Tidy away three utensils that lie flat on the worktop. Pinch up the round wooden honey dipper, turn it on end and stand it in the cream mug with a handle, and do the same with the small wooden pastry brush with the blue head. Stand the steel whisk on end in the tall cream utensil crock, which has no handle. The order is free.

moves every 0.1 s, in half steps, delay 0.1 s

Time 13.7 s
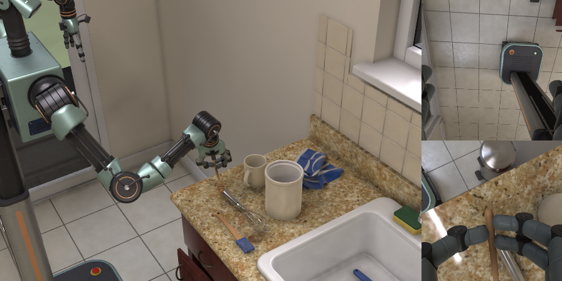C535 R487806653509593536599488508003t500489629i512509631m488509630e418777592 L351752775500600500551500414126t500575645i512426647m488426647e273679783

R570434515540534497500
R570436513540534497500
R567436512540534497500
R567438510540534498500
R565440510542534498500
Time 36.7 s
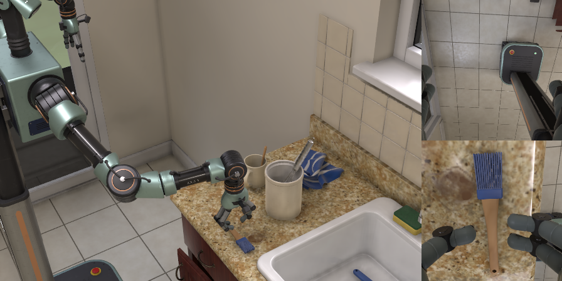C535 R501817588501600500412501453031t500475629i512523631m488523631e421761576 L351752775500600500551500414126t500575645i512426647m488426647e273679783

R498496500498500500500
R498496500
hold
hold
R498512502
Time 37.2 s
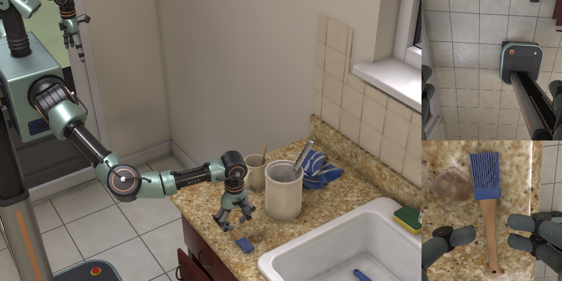C535 R500817588500600500412500453031t500475629i512523631m488523631e422761577 L351752775500600500551500414126t500575645i512426647m488426647e273679783

R498532509502498500500
R498548513
R500550508500498500500
R499544504
R498532502
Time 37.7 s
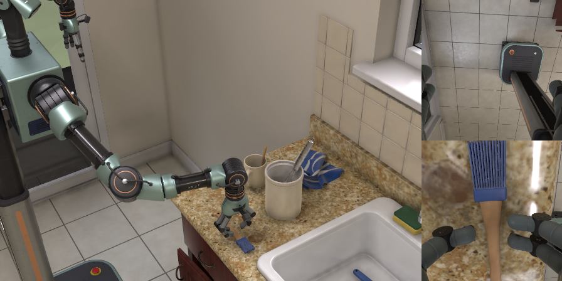C535 R500826590500600500412500452031t500475629i512523630m488523631e422766581 L351752775500600500551500414126t500575645i512426647m488426647e273679783

R498520500
hold
hold
Rt500501500
Rt500505500i500496500m500495500
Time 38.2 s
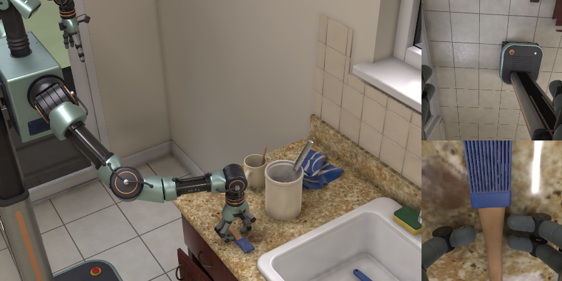C535 R501831590500600500412500452031t500475629i512523630m488523630e422768583 L351752775500600500551500414126t500575645i512426647m488426647e273679783

hold
Ri500496500
Rt500502501i500496501m500496501
Rt500502501i500496501m500496501
Rt500503500i500495500m500495500
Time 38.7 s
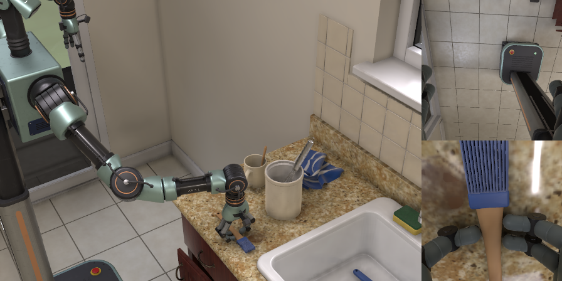C535 R501831590500600500412500452021t500480629i512519630m488518630e422768583 L351752775500600500551500414126t500575645i512426647m488426647e273679783

Rt500499500i500501500m500495500
Rt500500499i500499499m500499499
Rt500502499i500498499m500499499
Rt500505498i500496499m500498499
Rt500504498
Rt500504499i500496499m500496499
hold
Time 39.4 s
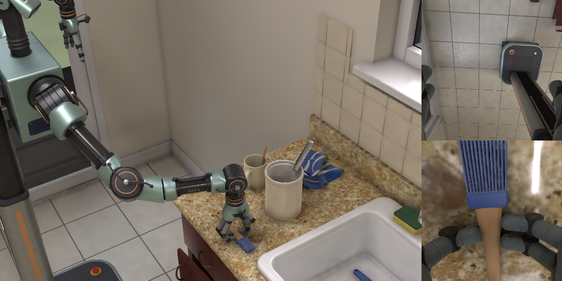C535 R500831590500600500412500452018t500481629i512517630m488515630e422768583 L351752775500600500551500414126t500575645i512426647m488426647e273679783

hold
R501484506497494494500
R503466516494488491500
R505448526491484485500
R507434537488480480500t500505498i500496499
R507424550483476475500
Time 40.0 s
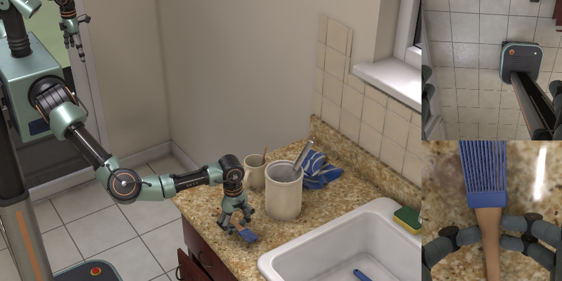C535 R502824594508600495417504444017t500481630i512516630m488515630e420767580 L351752775500600500551500414126t500575645i512426647m488426647e273679783

R506422562480472469500
R501426569479470465500
R500432573479468463500
R499438571479470463500
R501440571478470461500
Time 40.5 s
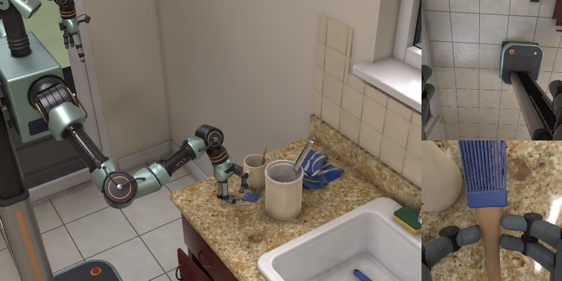C535 R504805611540590483438513423017t500481630i512516631m488515630e416769578 L351752775500600500551500414126t500575645i512426647m488426647e273679783

R505442572478470461500
R512442575479468463500
R517440578477468464500
R521440581477468464500
R526440585477468462500
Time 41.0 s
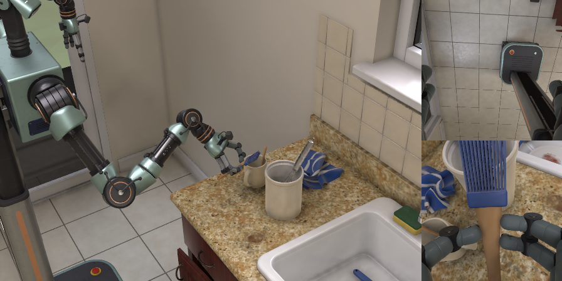C535 R508789631572568483467512406017t500481630i512516631m488515630e412782591 L351752775500600500551500414126t500575645i512426647m488426647e273679783

R528438586477468462500
R529438588475468462500
R528442586475470464500
R527448580477472466500
R524454573480474469500
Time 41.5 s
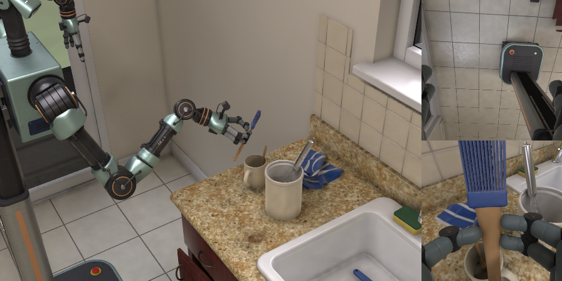C535 R517773654592538495496496400017t500481630i512516631m488515630e408792615 L351752775500600500551500414126t500575645i512426647m488426647e273679783

R520462561483480475500
R515472546486484480500
R509484527492490487500
hold
hold
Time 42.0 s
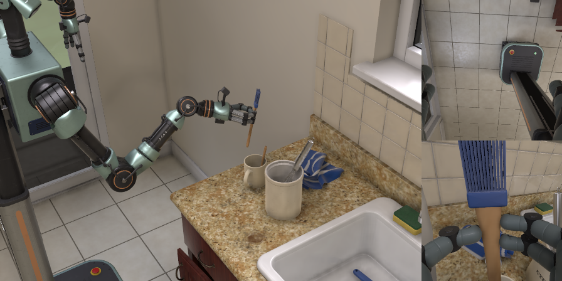C535 R522766667598521505508483402017t500481630i512516631m488515630e406793627 L351752776500600500551500414126t500575645i512426647m488426647e273679783

hold
hold
hold
R499500496
hold
R499498496
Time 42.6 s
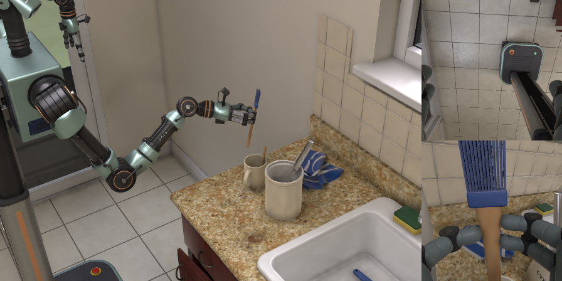C535 R522766667598521505508483402017t500481630i512516631m488515630e406793627 L351752775500600500551500414126t500575645i512426647m488426647e273679783

hold
hold
R491512498500500492500
R486530499501500484500
R481544497502500477500
R483548495501500475500
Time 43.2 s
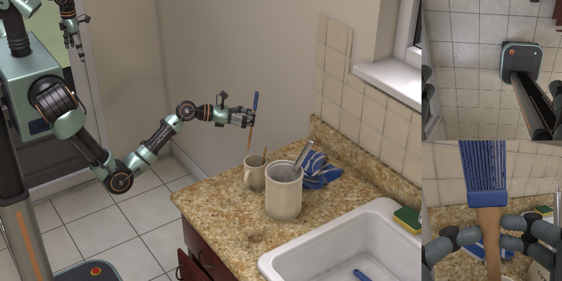C535 R521769667599516505507483402017t500481630i512516631m488515630e402795626 L351752775500600500551500414126t500575645i512426647m488426647e273679783

R487558494501500475500
R493566493500500480500
R495568495500500488500
R497566493
R499560492
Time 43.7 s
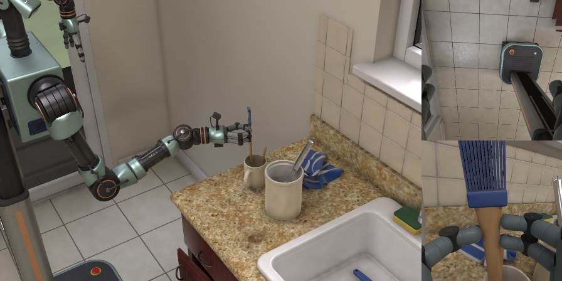C535 R518784666600498505504482402017t500481630i512516631m488515630e392798623 L351752775500600500551500414126t500575645i512426647m488426647e273679783

R499550492
R497538494
R497530494t500504498i500497499m500498499
R499518496t500501500i500499500m500499500
R500508498t500499500i500501500m500501500
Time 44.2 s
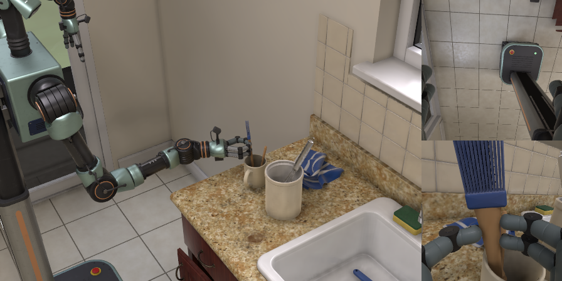C535 R518797665600497504504482402017t500481630i512516631m488515631e390799623 L351752775500600500551500414126t500575645i512426647m488426647e273679783

Rt500498500i500502500m500502500
Rt500497499i500504500m500503499
Rt500494500i500507500m500507499
Rt500493500i500508500m500509500
Rt500495500m500507500
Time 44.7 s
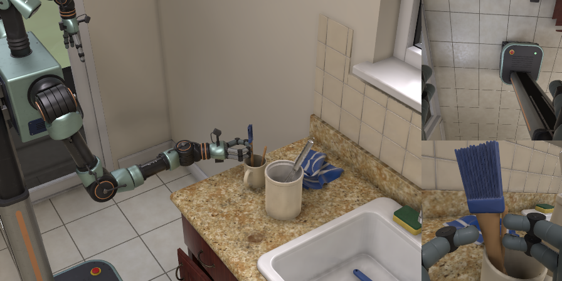C535 R518798665600497504504482402025t500477630i512520631m488519631e390799623 L351752776500600500551500414126t500575645i512426647m488426647e273679783

hold
hold
R487498496
R469498496
R448498495
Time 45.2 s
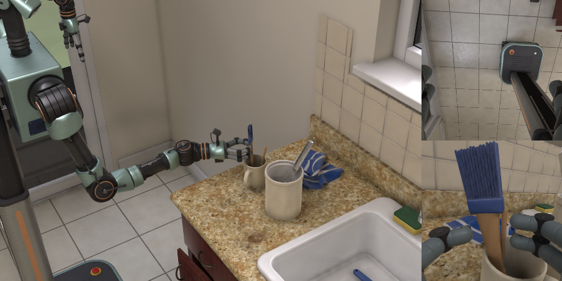C535 R517798665600497504504482402036t500472630i512526631m488526631e389799623 L351752775500600500551500414126t500575645i512426647m488426647e273679783

R434500494t500501500
R417492493t500494501i500507501m500507501
R407480493
R407468493
R409458493
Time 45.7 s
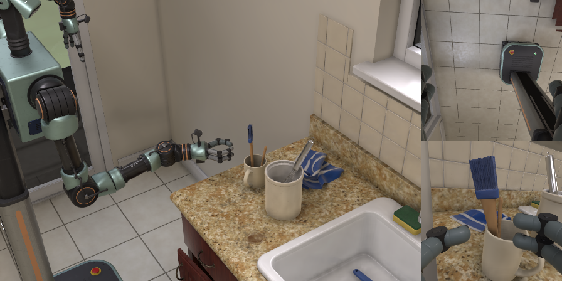C535 R499797664600498505504482402045t500468630i512531632m488531631e372801621 L351752775500600500551500414126t500575645i512426647m488426647e273679783

R423454492
R440458493
R462472495
R483488495
hold
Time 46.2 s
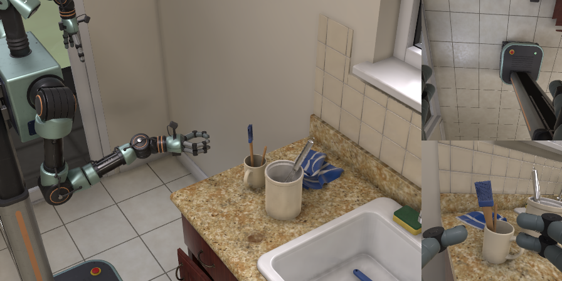C535 R481787663600498504504482402049t500467631i512533632m488533632e353800623 L351752776500600500551500414126t500575645i512426647m488426647e273678783

hold
hold
hold
hold
hold
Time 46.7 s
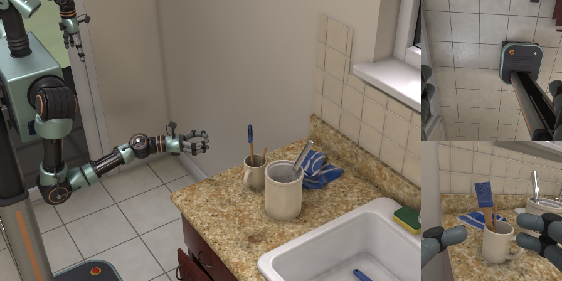C535 R480787663600497505504482402049t500467631i512533632m488533632e352799623 L351752776500600500551500414126t500575645i512426647m488426647e273678783

hold
hold
hold
hold
hold
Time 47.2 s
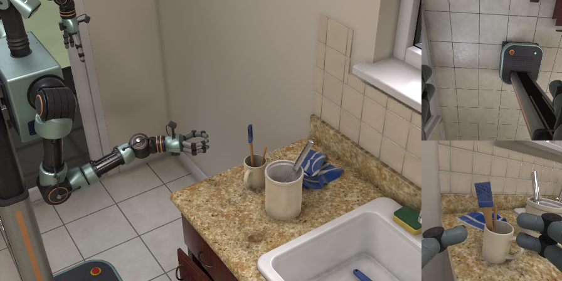C535 R480787663600497505504482402049t500467631i512533632m488533632e352799623 L351752776500600500551500414126t500575645i512426647m488426647e273678783

done
